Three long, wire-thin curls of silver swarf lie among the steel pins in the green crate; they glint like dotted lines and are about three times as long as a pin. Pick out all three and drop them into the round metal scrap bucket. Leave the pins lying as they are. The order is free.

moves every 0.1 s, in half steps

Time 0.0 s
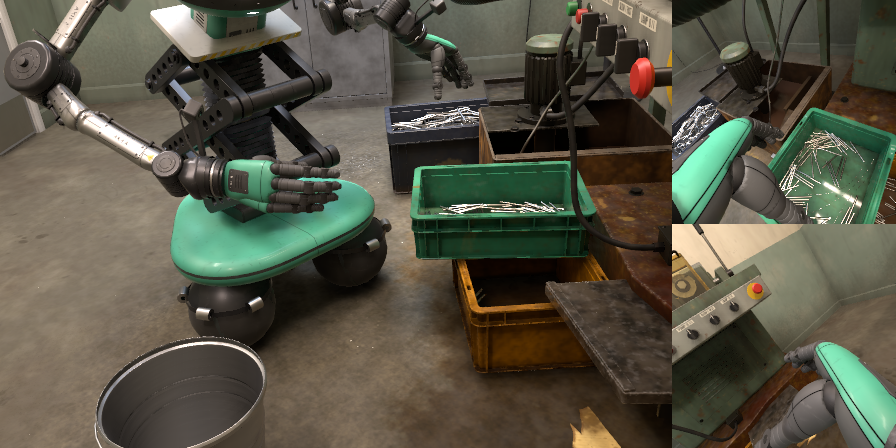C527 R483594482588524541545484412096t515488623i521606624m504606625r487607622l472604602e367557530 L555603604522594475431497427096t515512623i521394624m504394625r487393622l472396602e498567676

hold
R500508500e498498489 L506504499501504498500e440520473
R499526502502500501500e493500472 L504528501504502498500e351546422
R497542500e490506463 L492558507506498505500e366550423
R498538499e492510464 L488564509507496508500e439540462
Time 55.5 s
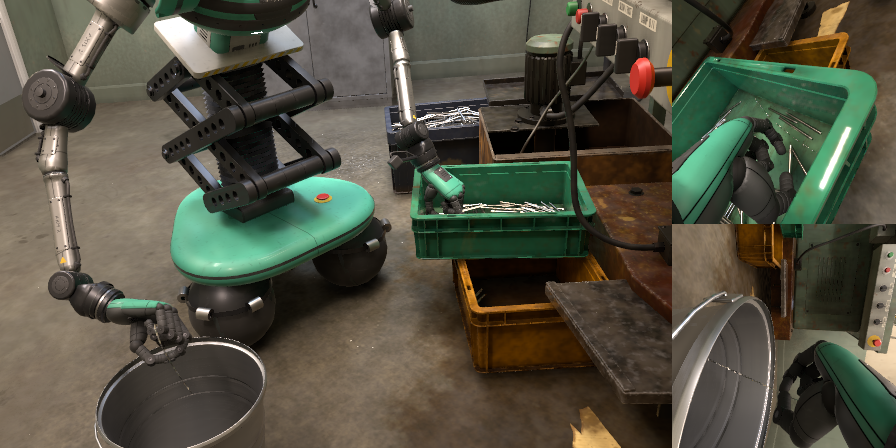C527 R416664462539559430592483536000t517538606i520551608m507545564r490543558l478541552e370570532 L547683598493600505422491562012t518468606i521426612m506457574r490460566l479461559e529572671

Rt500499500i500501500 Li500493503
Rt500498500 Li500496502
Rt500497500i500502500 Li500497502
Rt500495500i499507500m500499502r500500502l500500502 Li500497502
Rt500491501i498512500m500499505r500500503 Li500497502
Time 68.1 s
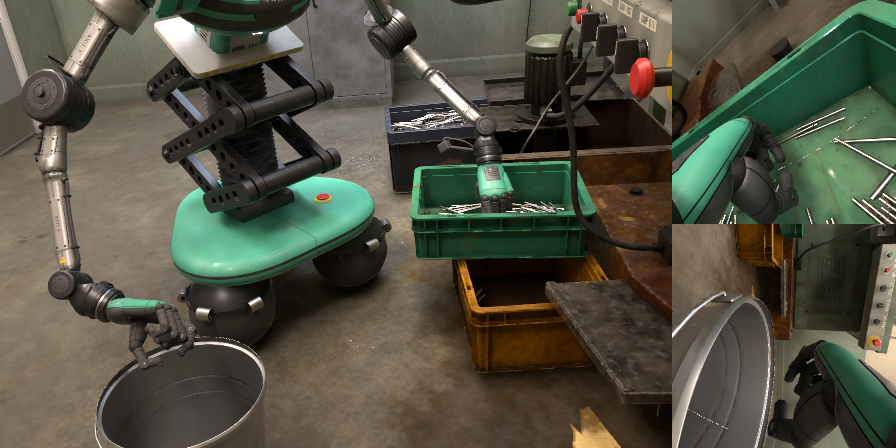C527 R416664462539560430592483536013t517528607i517567608m506543574r490540566l479539560e369570532 L572684594500600500501500600003t518467605i519441606m506457574r490460565l479461559e527581657

Lt500498499i500503499m500500499l500500499
Lt500501501i499498501m500500501r500500501l500500501
L500502500
L499508492
L500514480
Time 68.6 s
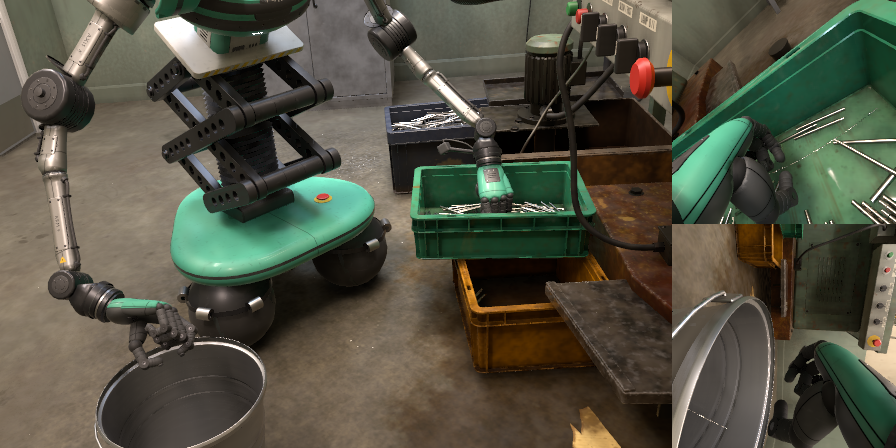C527 R416664462539559430592483536013t517528607i517567608m506543574r490540566l479539560e369570532 L572685593499600500501500600004t518467606i518439607m506457575r490460566l479461560e527581657

L500524473
L499532474l500500499
L498532479
L500524487
L499514494
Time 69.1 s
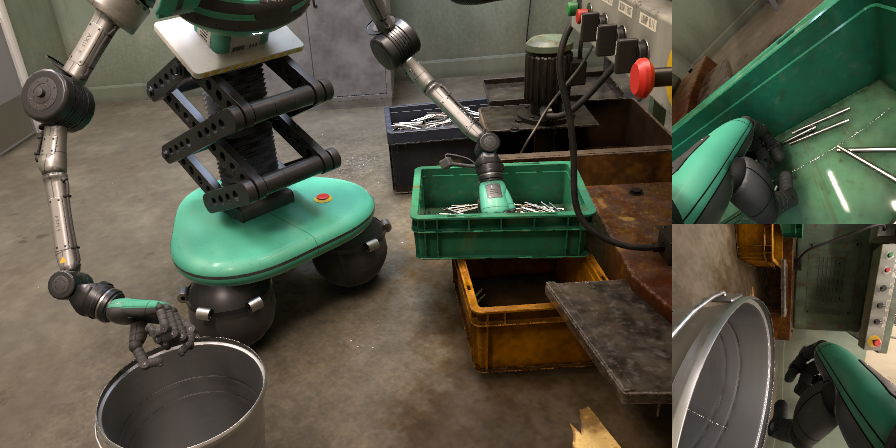C527 R416664462539560430592483536013t517528607i517567608m506543574r490540566l479539560e369570532 L572692587499600500501500600004t518467606i518439607m506457575r490460566l478461559e528585646

hold
hold
hold
hold
L503508502
L503516502
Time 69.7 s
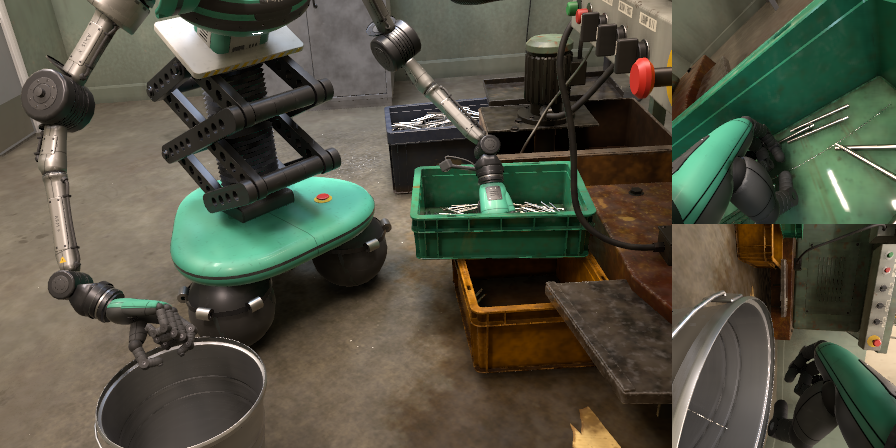C527 R416664462539559430592483536013t517528607i517567608m506543574r490540566l479539560e369570532 L572694588499600500501500600004t518467606i518439607m506457575r490460566l478461559e528585644

L501516498
L500512500500502500500
L500508500
L499508502i500499501
L499508502
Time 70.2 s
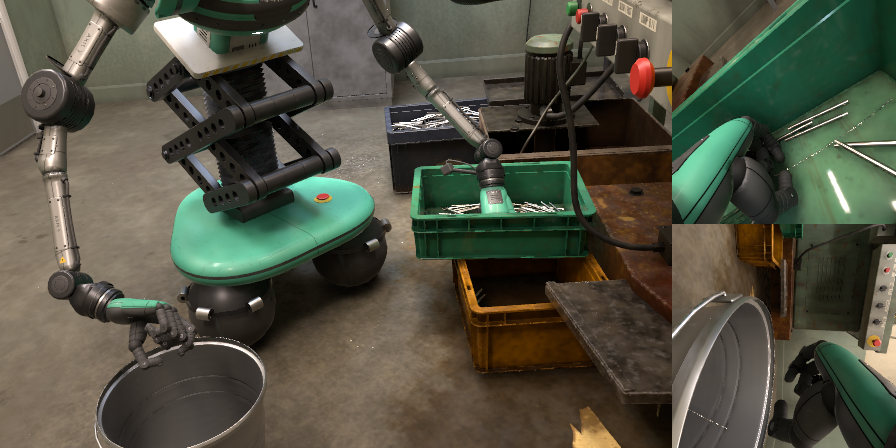C527 R416664462539559430592483536013t517528607i517567608m506543574r490540566l479539560e369570532 L572696587499600500502500600003t518467605i518440606m506457575r490460566l478461559e529586640

Lt500501501
Li499498502
Lt500502502
R502496501 Lt500499501i500500502
R510488510500496500500 L498506503t500496501i500503502
R522476521503492500500
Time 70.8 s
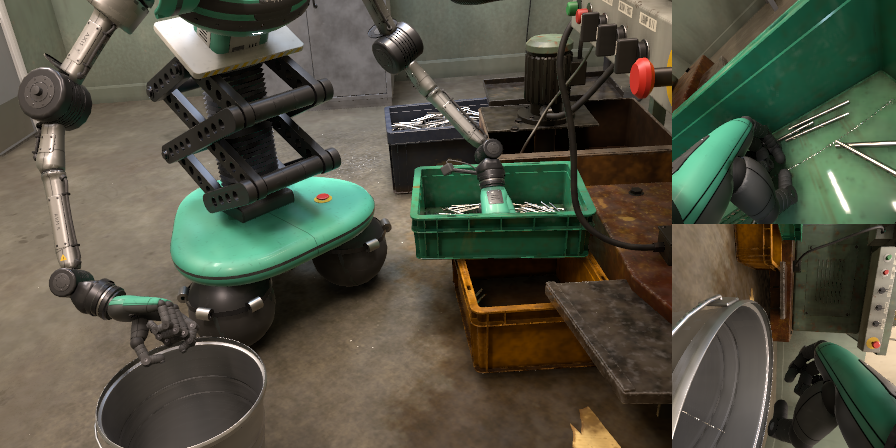C527 R417662463540560431591482538013t517528607i517567608m506543574r490540566l479539560e368569533 L572696587499600499502501600000t518464606i519442607m506457575r490460566l478461559e529586640

R535464533506488499500 L498506503i500504501
R545454543507484498500 Lt500499501i500503502
R553446549508482499500 Lt500499501i500503502
R558442553510480497500 Lt500499500i500503501
R564444555510478497500 Lt500497500
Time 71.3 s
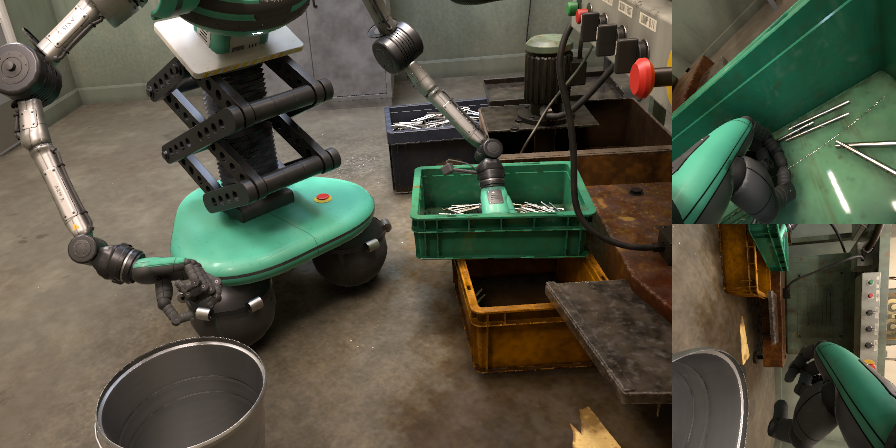C527 R431649476551564442584478550013t517528607i517567608m506543574r490540566l479539560e359557532 L572696587499600499502501600000t518461606i519448607m506457575r490460566l478461559e529586640

R567448555510480497500 Lt500501500i500499501
R569454554510480497500 Lt500498499i500501500m500500498r500500498l501500499
R571456553510480497500 Li500502499m500500497r500500497l501500497
R575458550510480497500 Lm500500497r500500497
R573460552510480497500 Lm500500497r500500497l501500497
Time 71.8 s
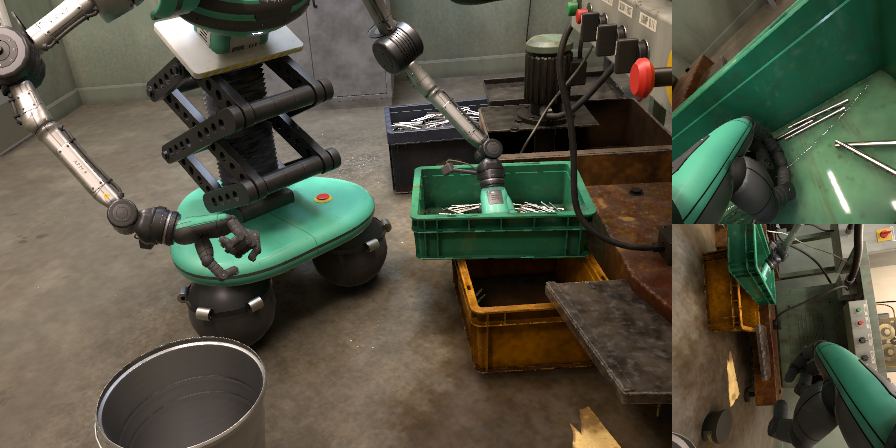C527 R450638491561567458573472562013t517528607i517567608m506543574r490540566l479539560e357549526 L572696587499600500502500600000t518461605i519448606m506457572r490460563l479461557e529586640

R575458550510480497500 Lm500500497r500500497
R573458552508478499500 Lm500500497r500500497l500499498
R575460553508480499500
R575460550510480497500 L498504503i500502500m500500497r500499498l500499498
R570462547510482497500 L498500503
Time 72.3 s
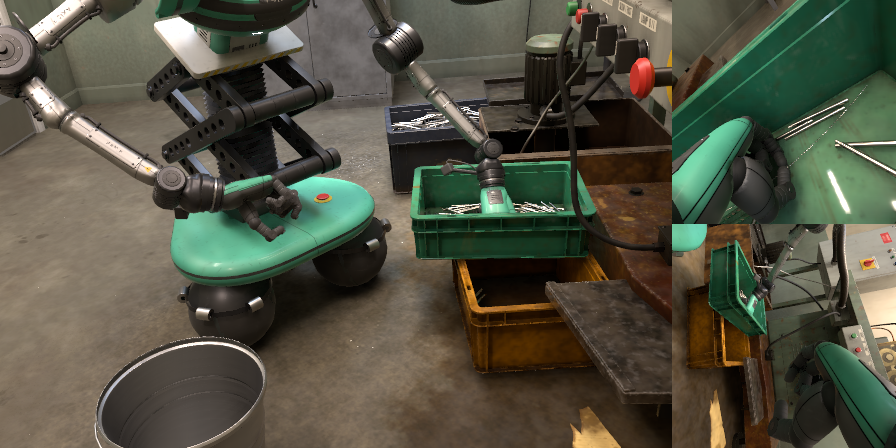C527 R470627506568568475561466572013t517528607i517567608m506543574r490540566l479539560e361548519 L572696587499600500502500600000t518461606i519448606m507456567r490460559l479460553e529586640

R563466542508482499500 L496494502
R551472535506486499500 L499488502t500497499m500499498r500499498l500499499
R537478527504490498500 L500480500i500503499
R519488514504494498500 L498474499r500499499
R508494506 L498468499
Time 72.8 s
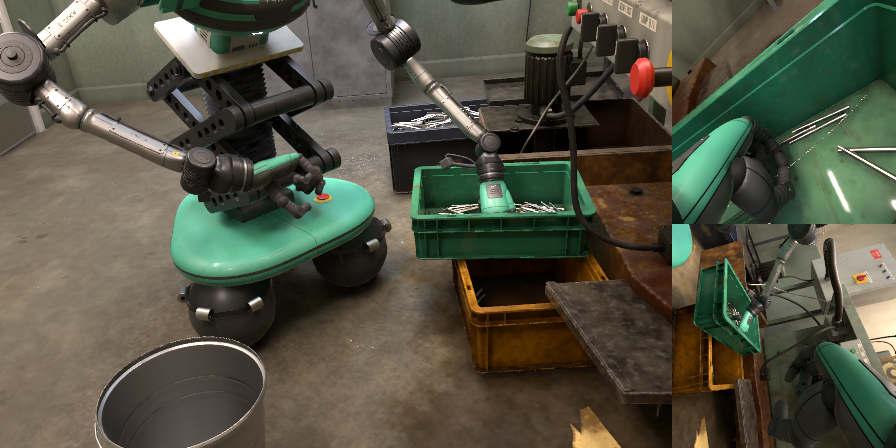C527 R480622513571569484553462576013t517528607i517567608m506543574r490540566l479539560e366551515 L572691587500600500502500600000t518461606i519448608m507455565r490458558l478459552e528585646

L500466500t501496498i501503498
R500500500 L498468499
L498480499
hold
hold
hold
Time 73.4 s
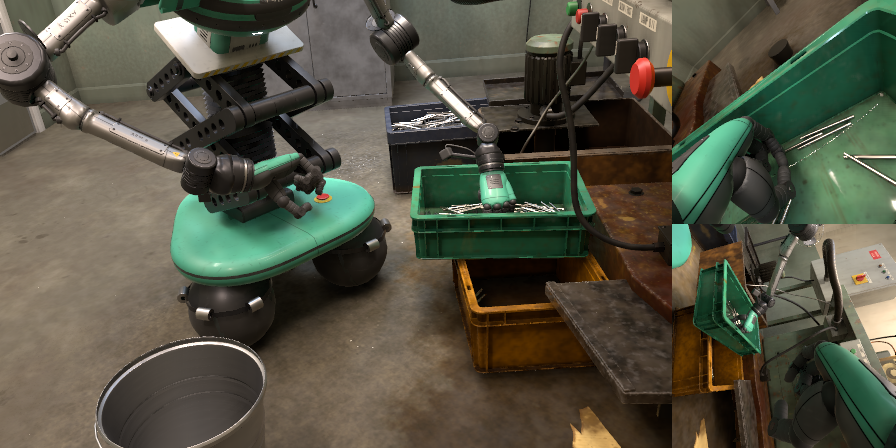C527 R481622513571569485553462576013t517528607i517567608m506543574r490540566l479539560e366551515 L572686587499600500502500600000t518461606i520448608m507455565r490458558l478459552e528583652

hold
Le520488507
Le536478512
Le542474511
Le538474506
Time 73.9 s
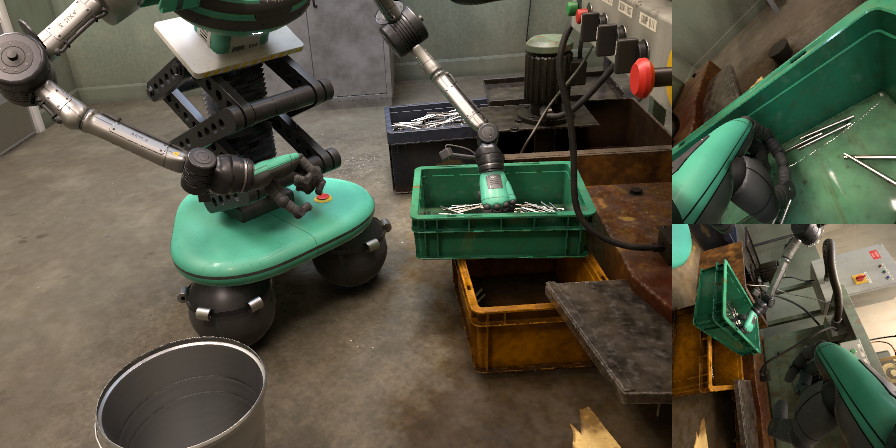C527 R481622513571569485553462576013t517528607i517567608m506543574r490540566l479539560e366551515 L572686587500600500502500600000t518461606i520448608m507455565r490458558l478459552e534579653

Le536476505
Le534476501
L499500502e533478499
Lt500497499i500504498e531478495
L499498502e525480496
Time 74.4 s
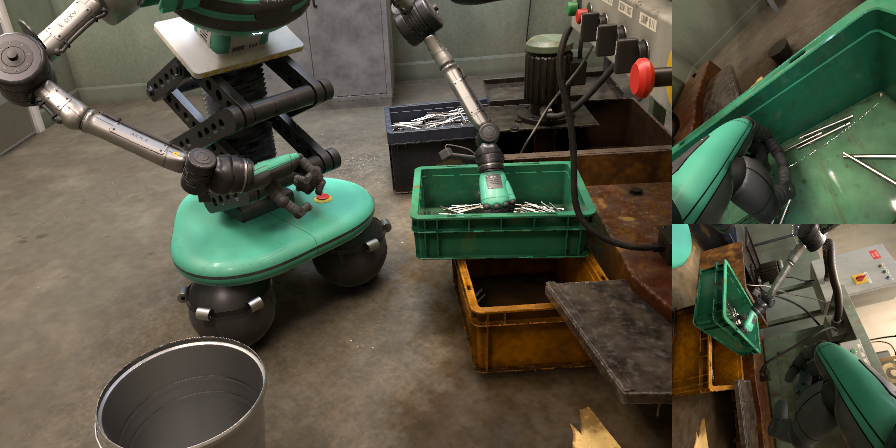C527 R481622513571569485553462576013t517528607i517567608m506543574r490540566l479539560e366551515 L572686587500600500502500600000t518461606i519448608m507455565r490458558l478459552e543573653

L501480506499496502500e520476513
L500460510498492503500e521464533
L502438514496488505500
L501420518496486505500
L500406520495482506500
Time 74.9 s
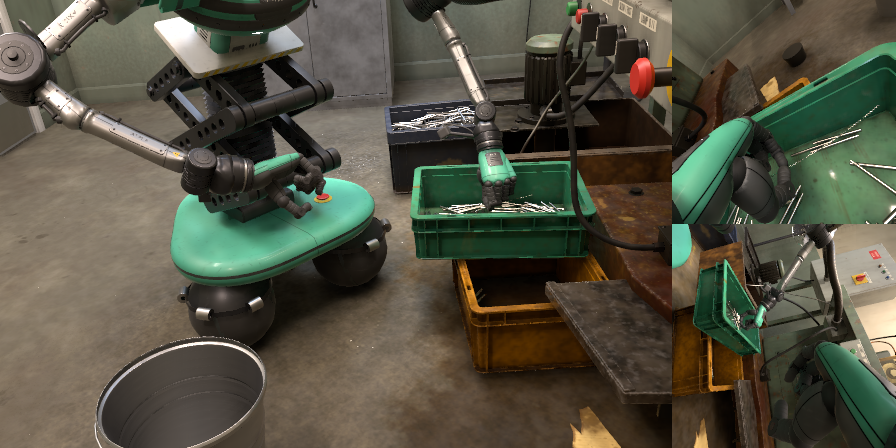C527 R481622513571569485553462576013t517528607i517567608m506543574r490540566l479539560e366551515 L572671590497600498492502600000t518461606i519448608m507455565r490458558l478459552e550561662

L499402522494478508500
L498424516494474511500
L500498497499500502500
hold
L498498499
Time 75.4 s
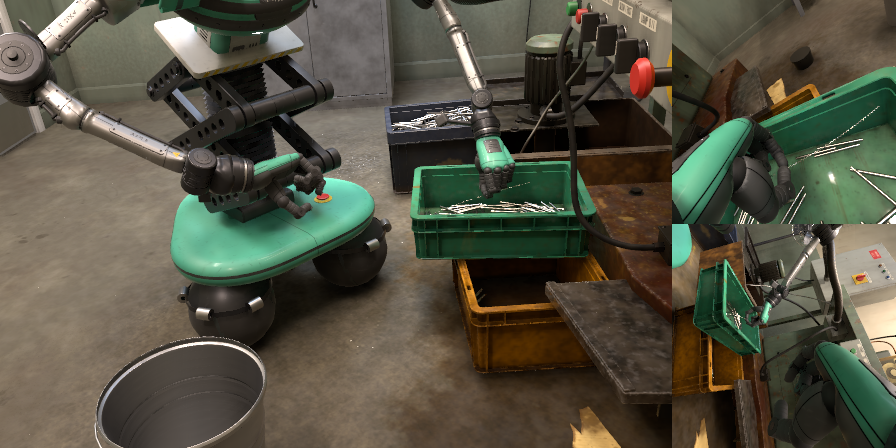C527 R481622513571569485553462576013t517528607i517567608m506543574r490540566l479539560e366551515 L572666591495600496488503599000t518461606i519448608m507455565r490458558l478459552e553555667

L501500498
hold
hold
Le491506506
Le482514511
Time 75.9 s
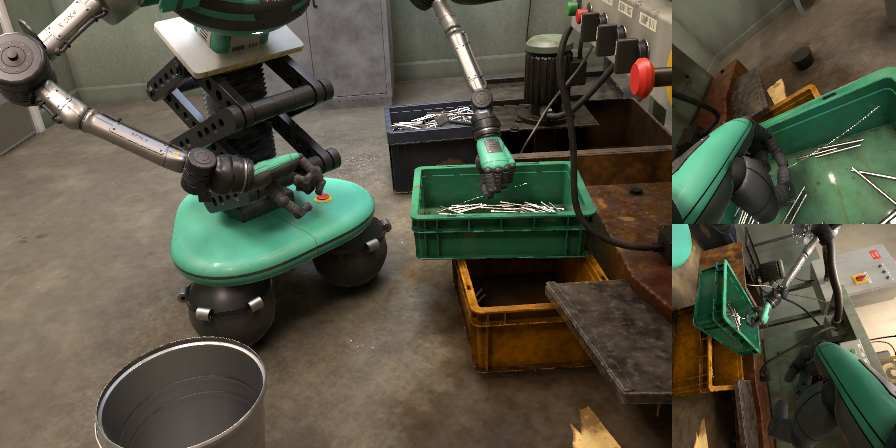C527 R481622513571569485553462576013t517528607i517567608m506543574r490540566l479539560e366551515 L572666591495600496488503599000t518461606i519448608m507455565r490458558l478459552e552555667

Le474520515
Le466524515
L500498500e460530513
Le453534513
L498500499t500498499i501504496e448540509
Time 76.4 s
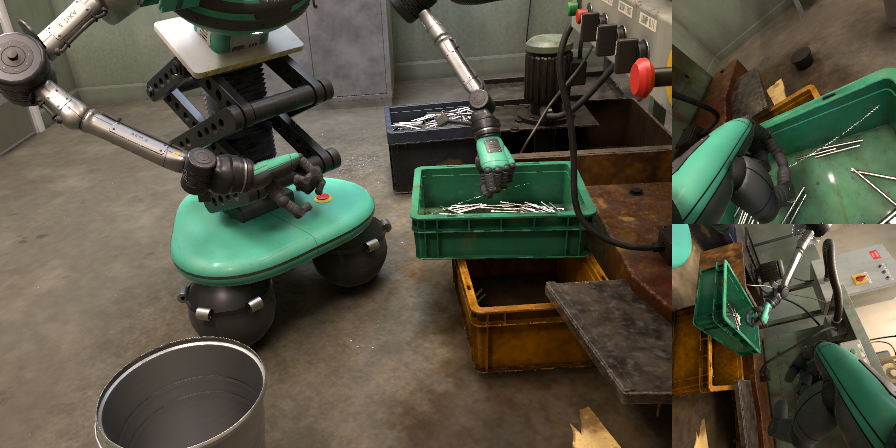C527 R480622513571569485553462576013t517528607i517567608m506543574r490540566l479539560e366551515 L572666591495600496488503599000t518460606i519448608m507455565r490458558l478459552e542562670

Le444542505
Le438546499
L502500501500500497500e434548491
Le433546483
Le452532484
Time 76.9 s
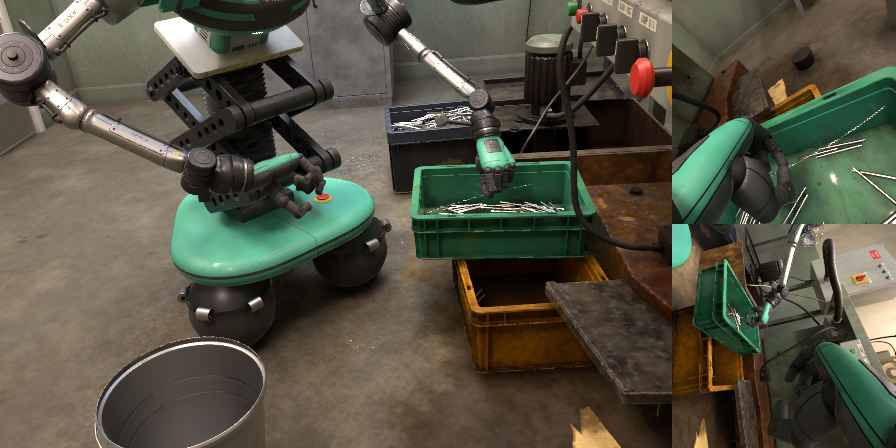C527 R481622513571569485553462576013t517528607i517567608m506543574r490540566l479539560e366551515 L572666591496600496488504599000t518460606i519448607m507455565r490458558l478459552e526575669

hold
hold
hold
L500498500500498500500
L499490502499492502500
